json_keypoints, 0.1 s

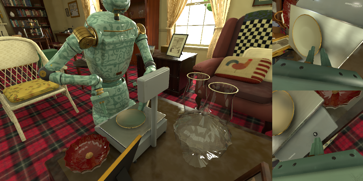R 353 -291 101, 48 -11 -87, -48 -86 -15, 0. L 537 -154 136, 9 -57 -82, -12 81 -58, 20. Camera 997 -656 601, -63 64 -45, 73 68 -5
{"right": {"points": [295.9, -277.9, 206.0, 358.1, -282.8, 103.0, 348.5, -300.0, 99.9]}, "left": {"points": [526.4, -85.8, 234.1, 534.4, -138.0, 124.5, 539.3, -170.5, 147.6]}}

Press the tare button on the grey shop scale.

{"right": {"points": [295.8, -277.8, 206.0, 358.1, -282.6, 103.1, 348.3, -300.1, 100.0]}, "left": {"points": [523.5, -65.2, 256.9, 531.4, -117.3, 147.3, 536.3, -149.8, 170.4]}}
